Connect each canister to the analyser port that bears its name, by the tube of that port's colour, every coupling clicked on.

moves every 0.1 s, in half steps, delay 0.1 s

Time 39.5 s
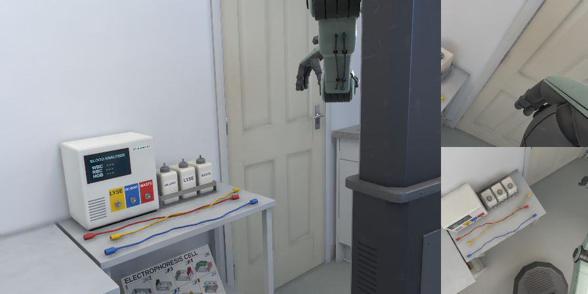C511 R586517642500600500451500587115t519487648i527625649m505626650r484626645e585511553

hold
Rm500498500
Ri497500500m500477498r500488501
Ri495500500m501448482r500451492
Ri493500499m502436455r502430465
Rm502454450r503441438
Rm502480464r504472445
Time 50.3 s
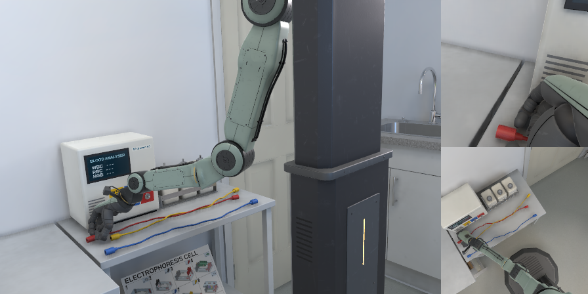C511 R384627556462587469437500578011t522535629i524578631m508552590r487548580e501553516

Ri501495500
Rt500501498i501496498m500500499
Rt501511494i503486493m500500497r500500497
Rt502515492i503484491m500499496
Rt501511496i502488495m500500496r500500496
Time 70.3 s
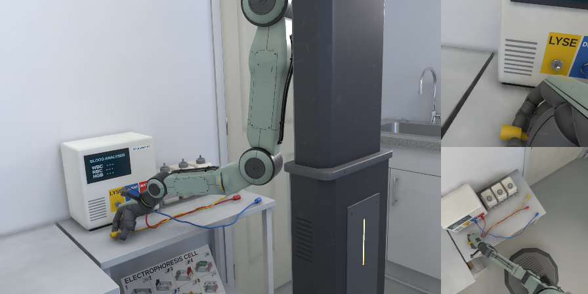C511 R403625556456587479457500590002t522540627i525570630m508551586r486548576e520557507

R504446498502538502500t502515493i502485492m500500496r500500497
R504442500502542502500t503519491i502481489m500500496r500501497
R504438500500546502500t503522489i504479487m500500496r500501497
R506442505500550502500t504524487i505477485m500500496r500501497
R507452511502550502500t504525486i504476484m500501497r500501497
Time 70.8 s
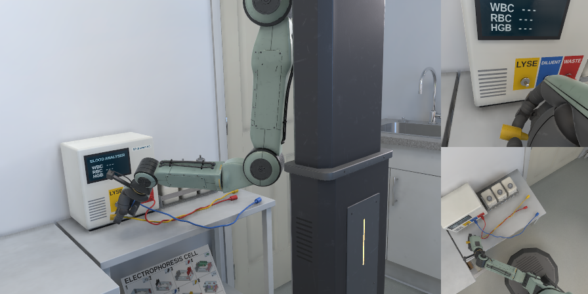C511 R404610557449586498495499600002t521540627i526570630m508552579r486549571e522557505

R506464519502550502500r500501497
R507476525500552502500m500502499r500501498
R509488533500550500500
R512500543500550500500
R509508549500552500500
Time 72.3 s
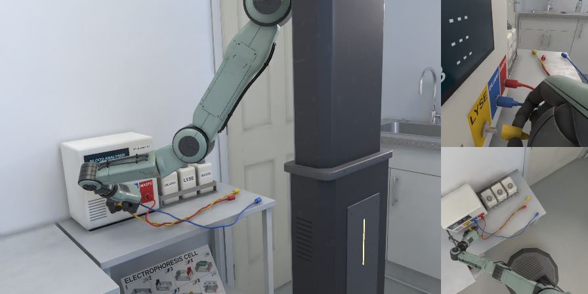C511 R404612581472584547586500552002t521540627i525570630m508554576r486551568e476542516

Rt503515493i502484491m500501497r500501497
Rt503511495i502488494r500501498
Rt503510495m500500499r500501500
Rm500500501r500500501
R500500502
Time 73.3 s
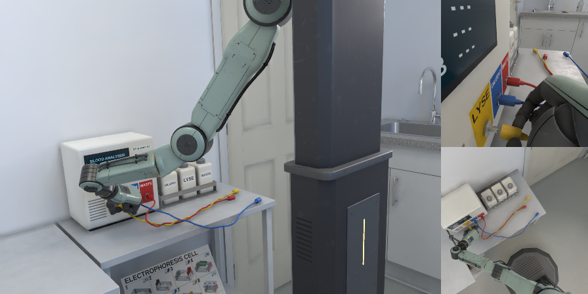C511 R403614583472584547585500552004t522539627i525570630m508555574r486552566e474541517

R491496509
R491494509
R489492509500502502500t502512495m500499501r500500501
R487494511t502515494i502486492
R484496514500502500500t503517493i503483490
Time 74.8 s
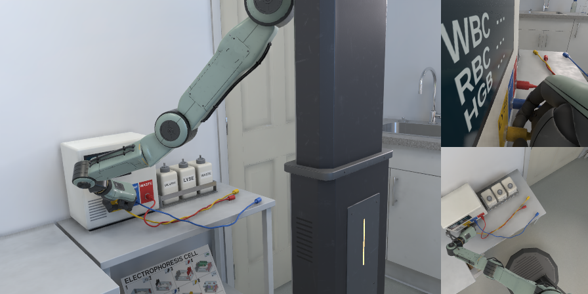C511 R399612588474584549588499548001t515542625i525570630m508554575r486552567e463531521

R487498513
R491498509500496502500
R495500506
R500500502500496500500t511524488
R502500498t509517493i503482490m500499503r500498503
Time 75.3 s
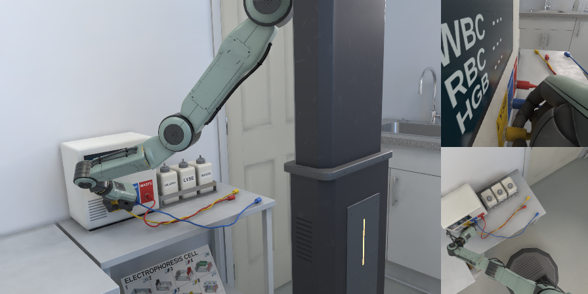C511 R399612587473583548587500549001t515542626i525570630m508554575r486552567e466534520

R502502498t507504499i500496497m500499507r500498506
R502502498498498500500t506494503i499507500m500499512r500497509
Rt506492503i498509500m500500511r500499507
Rt505493502i498508500r500499509
Rr500500508
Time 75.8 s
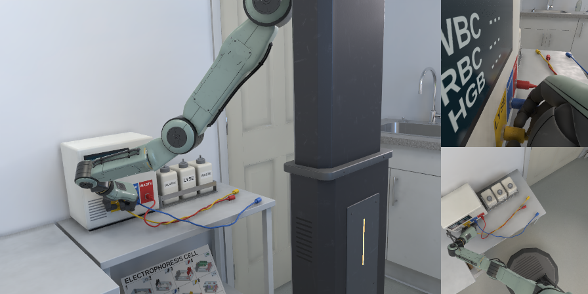C511 R400612587472584547586500550011t522535629i524577630m508552587r486549576e468536520

R502498500t500500499i500500501m499500503
R506478499i500499500r500500503
R513454495t499501500
R524440499501492494500m500501500r500500498
R536440506501482486500m500500499r500500497
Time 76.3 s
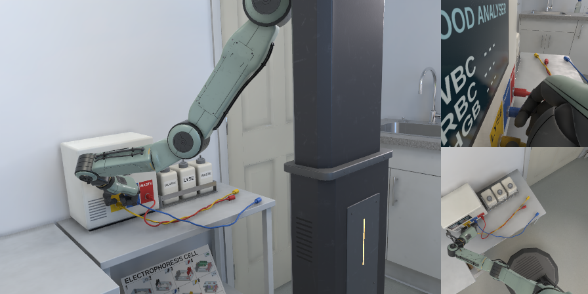C511 R401605586472584547586500551013t523534629i523579630m507552590r486548584e472539518

R541442510500478482500r500500497
R551446515500474478500r500500498
R564450523501470474500
R578458526501466472500
R595470532499462470500
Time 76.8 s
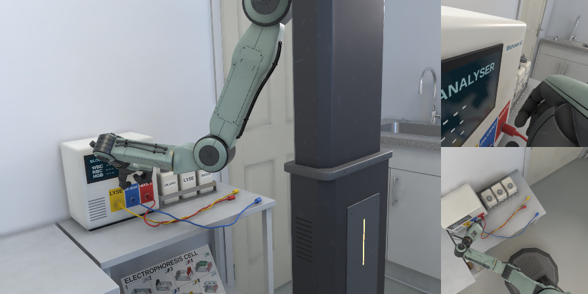C511 R416590590479589540569485571012t523534629i523579630m507552589r486549580e489549516

R609482536499462468500
R613492538501462468500
R613498536501460468500
R611500536502460466500
R609500536501462468500
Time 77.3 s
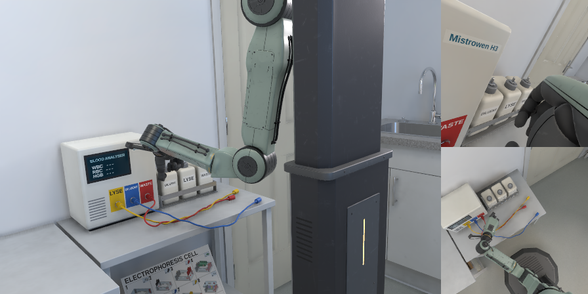C511 R446587600493594533531470590012t523534629i523579630m507552589r486549580e516556510

R607500533501462470500
R603500531501464470500
R593502530501468472500
R586504527501470474500
R580506525501470476500
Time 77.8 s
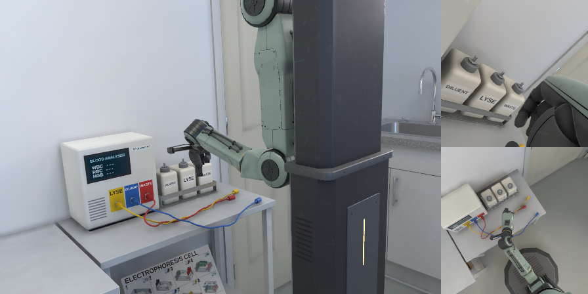C511 R475587609508594533489468594012t523534629i523579630m507552589r486549580e533557499

R574514522501472476500
R572520522501474476500
R568524521500474478500
R564530519500474478500
R560536518500474478500
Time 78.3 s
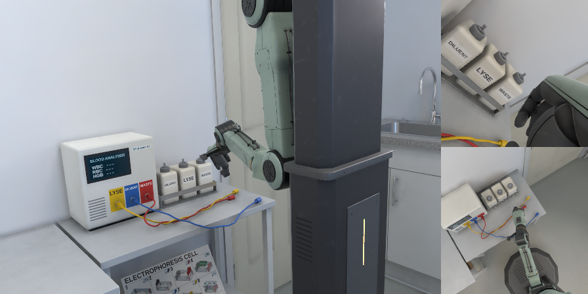C511 R495592615519591536458474587012t523534629i523579630m507552589r486549580e534556491

R558540518500476478500
R558542518500476478500
R559544516500474478500
R559544516500474478500
R561544516498474478500
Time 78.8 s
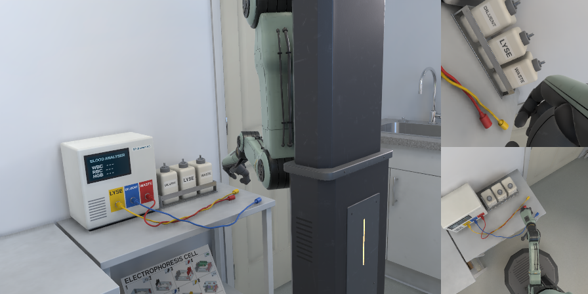C511 R512603620527586542434485574012t523534629i523579630m507552589r486549580e530556491

R560544518498474478500
R555542516498476480500
R549538513500480482500
R535526510499486486500
R516512504
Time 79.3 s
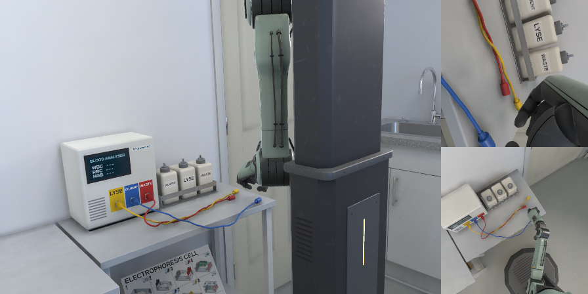C511 R527614625532581548418498558012t523534629i523579630m507552589r486549580e528557498

R504500500500498498500
hold
hold
hold
R498520500500504500500
R498540498500508500500
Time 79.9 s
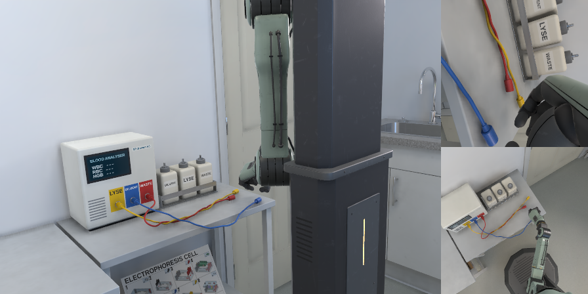C511 R528615625533581549417500556012t523534629i523579630m507552589r486549580e528557499

R498546496500508500500
R500542498500506500500t500501499i500499500
R500534498t500505500i501495501
R500524498i501495500
R500512500i501495500
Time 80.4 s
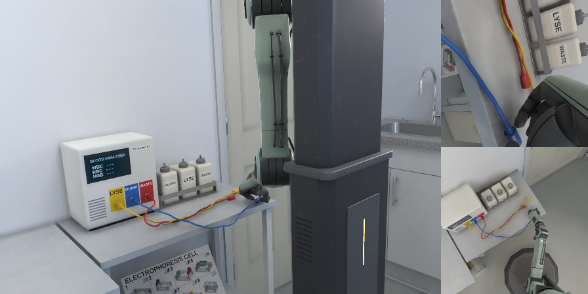C511 R528626625536581547420500561010t523535629i523578631m507552589r486549580e528557500

R500504500i500495500
Rt499496499i500495500
Rt500506496i501492496m500500499r500500498
Rt502518490i503484490m501500496r500500496
R496488500497506508500t504526486i505479486
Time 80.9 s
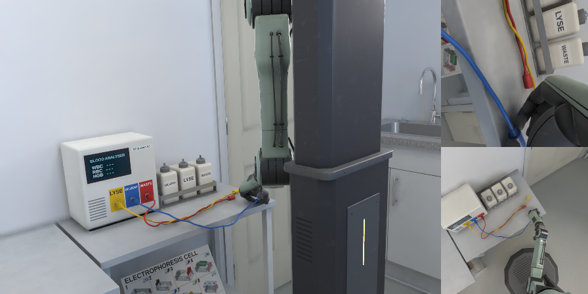C511 R528627625535581547420500561005t522537628i524571630m507552589r486549579e528557500

R488462501494516523500m500500496r500500496
R473434507492522535500t503524488i505478487m500500496r500500497
R455412509490524541500t502520490i504481489m500500496r500500497
R445406510490526541500t502515493i503484492m500500496r500501497
R447412508490526541500m500500496r500501497
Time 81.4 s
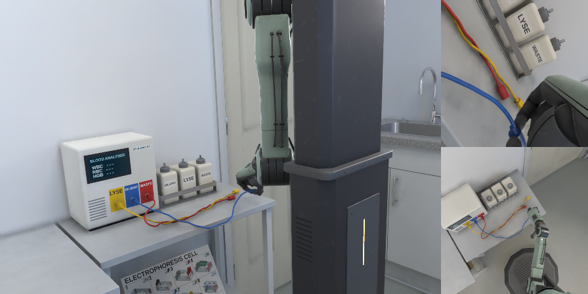C511 R521614626521590537432486572003t522540628i524572630m508552582r487549574e528557500

R447422508491526543500t503517491i504482489m500500496r500501497
R445432510491528547500t503520489i504480487m500500497r500501497
R439442510489528547500t503523488i505478486m500501498r500501497
R432448511489528547500t504525486i506476483m500501498r500501498
R425456510489528547500m500502499r500501499
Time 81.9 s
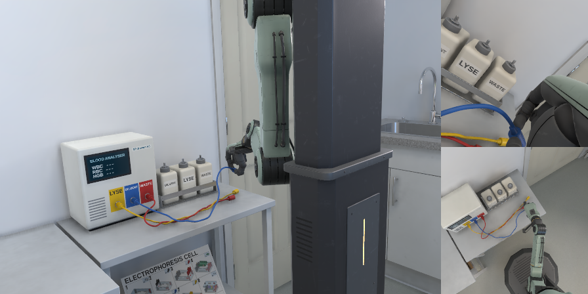C511 R504594627490596526463472588003t522540628i525572631m508552577r486550569e528557502

R419462510489528547500t504526485i506474482m500501499
R415468509489528547500i506474483
R413474509491528545500
R415478509492526541500
R419482510492524539500
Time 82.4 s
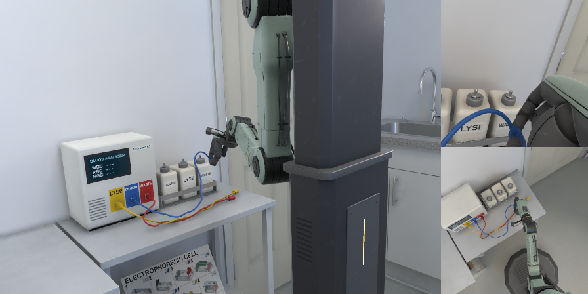C511 R480584630456587524501474596003t522540628i524572631m508554576r486551568e528557505

R423486508492524539500
R425490506492522539500
R429488507492522537500
R433488507492522535500
R439490506493518531500t504524487i505476483
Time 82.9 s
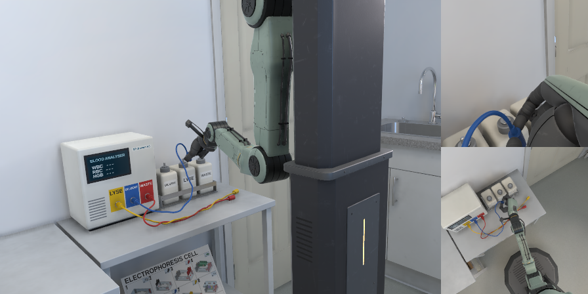C511 R457579632434569530530487595003t522540628i524571631m508554576r486551568e526557509

R455494503494512523500r500501499
R480496502497506512500t503520490i504479486m500501499r500501498
R496498500t503516493i503483489m500501498
Rt503511496i502486492
Ri502486492
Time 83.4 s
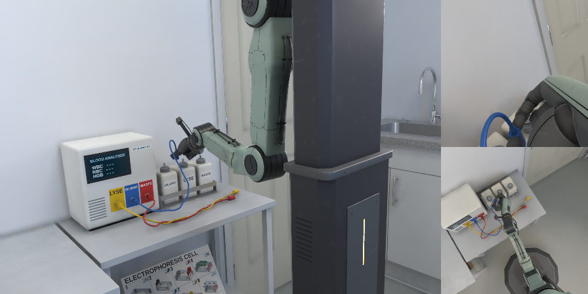C511 R447577633426558534540497592004t522540628i525572631m508555575r486552566e524557511

Rm500499501r500500501
hold
hold
R498500502
R483500508498500498500
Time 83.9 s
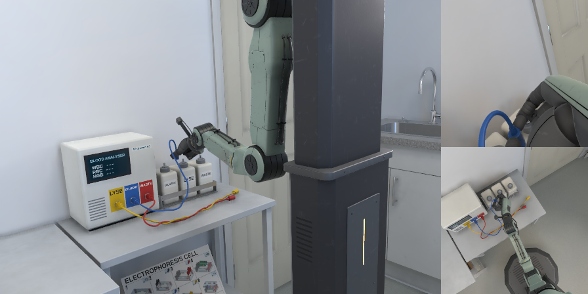C511 R447577633426558534540497592004t523539629i524571631m508554575r486552567e524557511

R466502515
R458502520496502498500
R458504520
R462504518496500500500t502514494i503485491m500500501
R466508515t502512495i503487492
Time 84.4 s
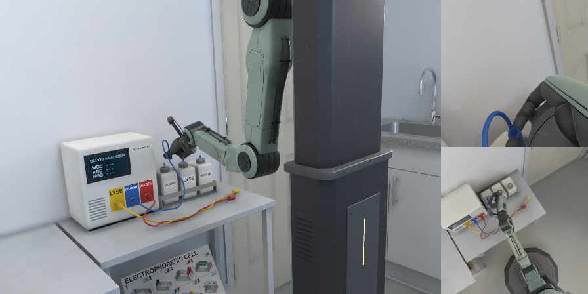C511 R439578637427560533541499591004t523539629i524571631m508554575r486552567e518556518

R479512510t502515493i503484490
R489514505t502512495i503486492
R496512502
R500510500
R500510500
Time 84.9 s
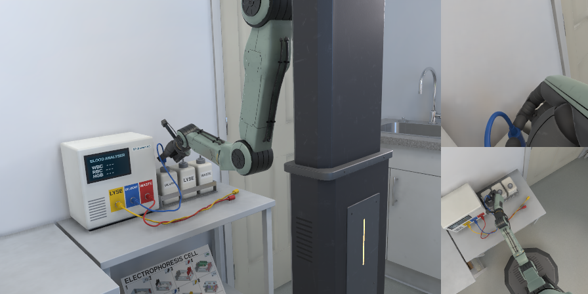C511 R434581640427560532540500591004t523539628i524571631m508554576r486552567e515555522

R500512498
R500512498500500498500
R500516498t502515494i503484490
R500520498500500498500t502518492i503482488
R500522498t502520491i502480487
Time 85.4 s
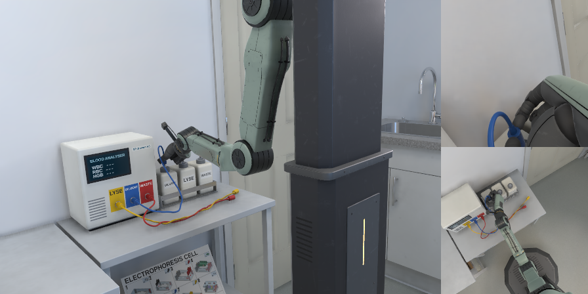C511 R434583640427561533540499591004t524539628i527571630m508554576r486552567e515554522

R500524500502500498500t502523489i499478485
R502528498t503525488i503475483
R503532494500500498500t503526486i505474482
R503536494500502496500t502527485i505474484
R503542494
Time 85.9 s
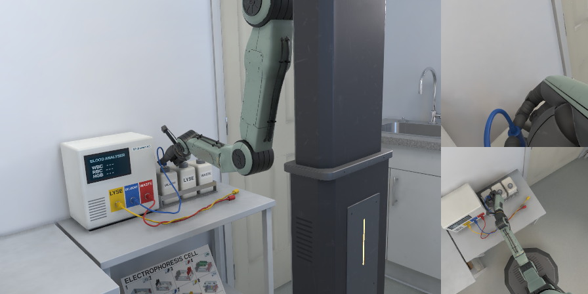C511 R434585640427559534540496592003t525540628i525571630m508554576r486552567e515555522

R503540494498500498500
R503540494
hold
hold
R502530496
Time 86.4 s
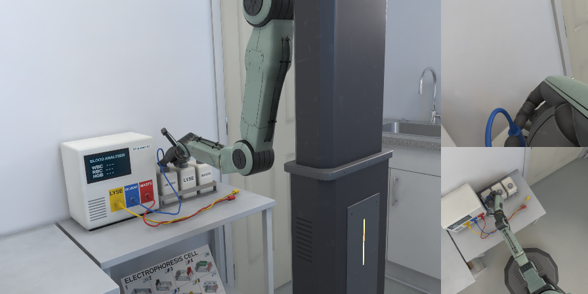C511 R433586640428559536540494591003t525540628i524572630m508554576r486552567e515555522

R502520496492502499500
R502512496490502499500
R502504498492500499500t501520489i504479488
R502498498t501507497i502492497
R502492498498500502500t501500500i500499500
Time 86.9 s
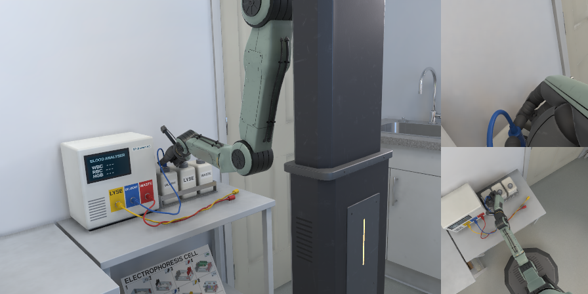C511 R434586640428561533540497591003t524540628i525572631m508554576r486552567e515555522

R502492498498500502500t500499500i499500500
Ri499501499
Rt501500499
Rt501497499i500502499
Rt500494501i499506499m500499504r500498504
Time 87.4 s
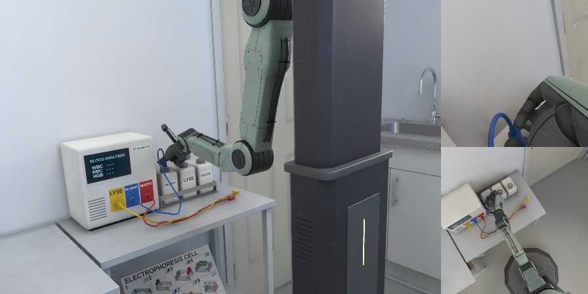C511 R434585639428561533540499591007t524538629i524574631m508554576r486552567e515555522

Rt499494500m500499507r500498506
Rt498498500m500500507r500499506
R515500495i500501500m500500507r500499507
R540496486500498498500i500499500m500500506r500499506
R556496486503492490500m500499505r500498505
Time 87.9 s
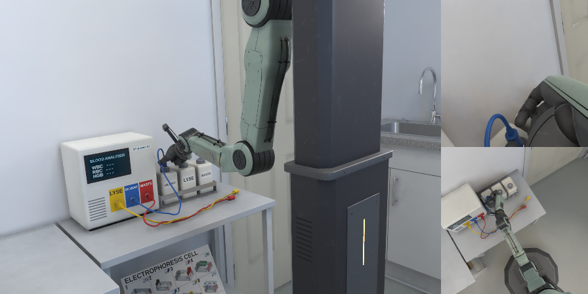C511 R436584639428561533540499592014t523534628i523580630m508553585r486550575e516555521

R559500496508484477500m500500503r500499503
R556508504510478467500
R557516510510476463500
R561520514510476465500m500500501
R561522514510474463500
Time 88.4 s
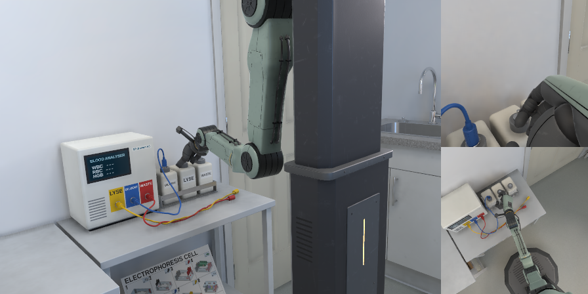C511 R453587639441576526521483596013t523534628i523579630m508553589r486549579e522556517

R561520514512472461500
R559520516512472459500
R559524516513472457500
R559524514513472457500
R559524514513472457500
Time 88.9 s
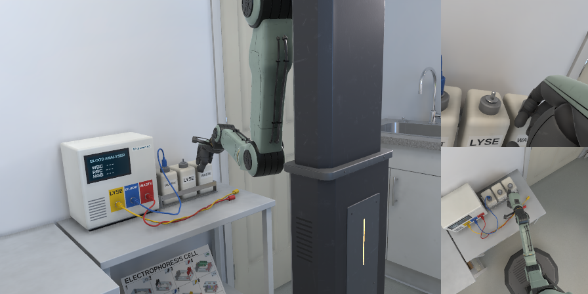C511 R471594643466591523486471595013t523534628i523579630m508553590r486549579e523556519

R559522514513472457500
R561524514511470457500
R561526514511470457500
R563530515512472459500
R560532518512472459500
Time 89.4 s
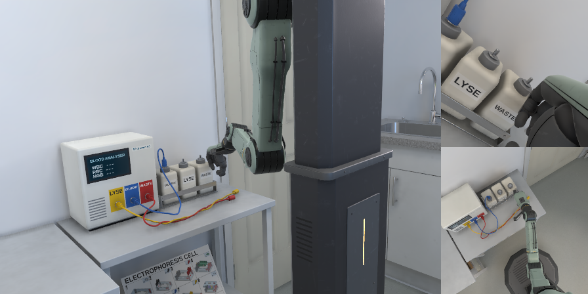C511 R489601647497596529449473582013t523534628i523579630m508553590r486549579e525555523

R554534520513472457500
R548536521513472457500
R540540520513472457500
R532540523512472459500
R526538523510476463500
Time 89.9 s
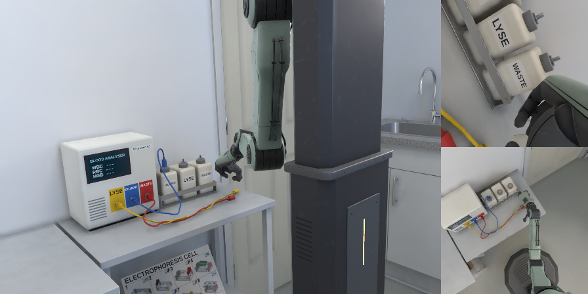C511 R503611654524587544422491562013t523534628i523579630m508553590r486549579e526554528

R516526516506484477500
R505510507
hold
R500498498500500500500
hold
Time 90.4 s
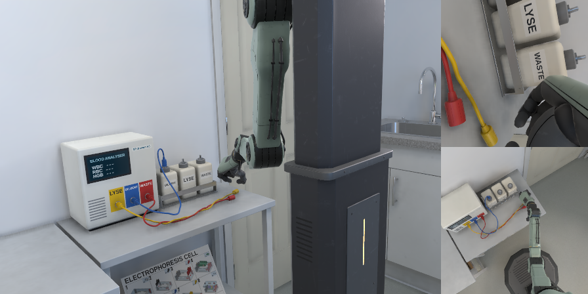C511 R507615657531581550415500553013t523534628i523579630m508553590r486549579e526553531

R500502500
R500516498500502500500
R500532498500506500500
R498542496500508500500
R498544496
